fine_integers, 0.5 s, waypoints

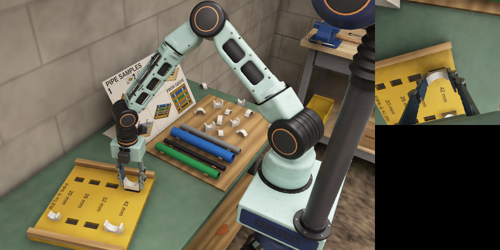R 488 115 61, 0 0 -100, -95 -31 0, 53. Base. Camera -70 749 943, 38 -69 -61, -87 -50 2
48849,11466,6091,25384,-18497,17,5296,0,0,0

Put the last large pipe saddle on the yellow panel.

48935,11548,5017,25384,-18500,17,4417,1,1,0
